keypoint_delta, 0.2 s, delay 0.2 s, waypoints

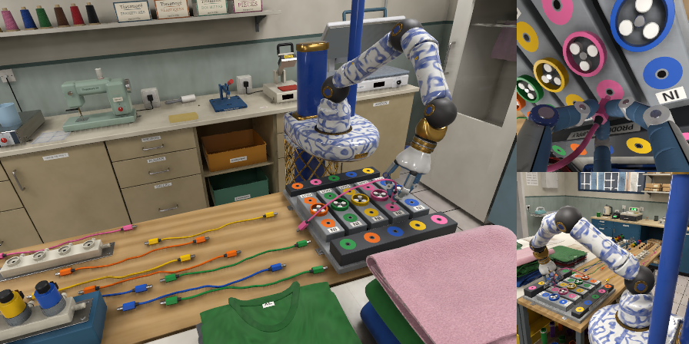R 369 516 751, -33 94 -5, 69 20 -70, 10, tips 0 -14 144, 10 5 143, -12 6 144. Base. Camera 612, -3 48 88, 100 7 0

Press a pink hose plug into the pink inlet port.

R499504500498500504504502498t498526483i488489491m525478477 B500500500
